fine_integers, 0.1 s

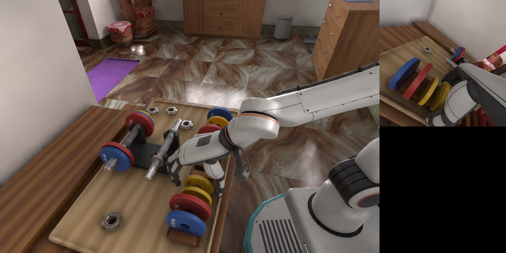R 538 -2 46, 0 1 -100, 95 -32 0, 114, tips 31 3 177, 30 128 178, 6 147 178, -18 148 173, -40 147 146. Base. Camera 543 379 596, 2 -76 -65, -100 1 -4
53800,-205,4564,-25441,-18361,-104,11364,3092,256,17699,3004,12773,17801,568,14726,17792,-1777,14779,17274,-3988,14714,14576,0,0,0

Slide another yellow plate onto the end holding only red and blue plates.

53789,-219,4603,-25443,-18366,-101,9067,3192,2656,17699,3104,11373,17801,571,14739,17792,-1774,14771,17274,-3978,14732,14600,4,-2,-4
